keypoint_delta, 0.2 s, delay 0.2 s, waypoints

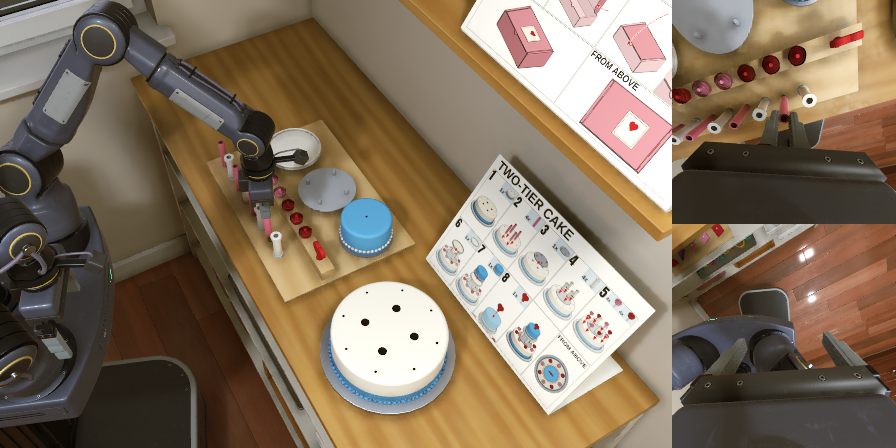R -429 906 534, 0 100 0, 14 0 -99, 110. L -165 1116 925, 0 100 -1, 10 -1 -100, 14. Base. Camera 1238, -1 78 62, 100 1 0

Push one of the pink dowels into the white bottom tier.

R501500500500501500500500500 L500428455502500513509500486
